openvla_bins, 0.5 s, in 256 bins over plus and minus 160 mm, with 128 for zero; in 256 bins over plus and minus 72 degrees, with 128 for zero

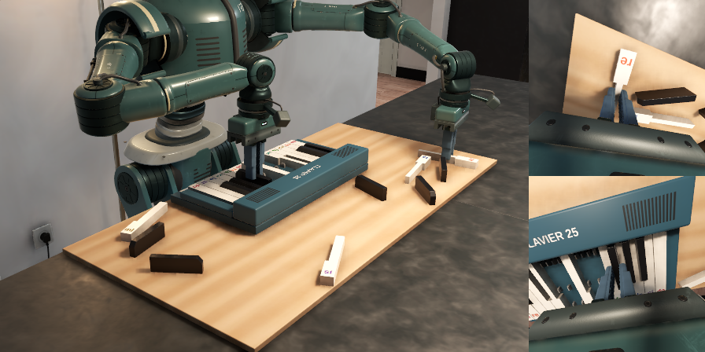R -21 -9 1312, -2 93 37, -63 28 -72, 11. L 429 -54 1515, 0 91 41, -53 35 -78, 9. Base. Camera 587, -1 -92 -40

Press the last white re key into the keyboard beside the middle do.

128 138 133 126 129 126 0 128 111 121 128 128 128 0 128 128 128
